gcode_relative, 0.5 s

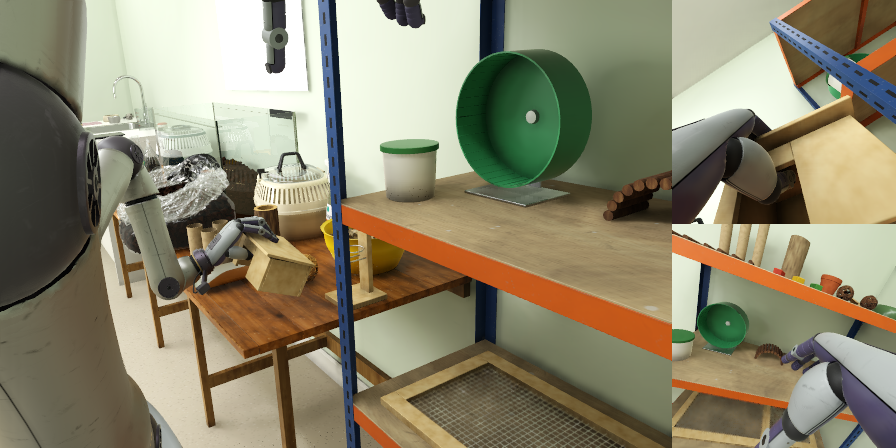R 289 -233 1334, 37 23 -90, 91 -28 31, 106, tips 16 -12 136, 28 115 137, 6 116 138, -18 116 134. L 516 449 899, 95 -15 -29, -28 5 -96, 2, tips 17 -42 135, 23 -60 137, 5 -62 136, -13 -65 132. Camera -8 -684 1314, 51 81 -29, 84 -54 -6

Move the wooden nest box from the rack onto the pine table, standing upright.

T2 G91 G1 X12.5 Y10.4 Z-17.5 A0.1 B-0.2 C2.2 S0.0
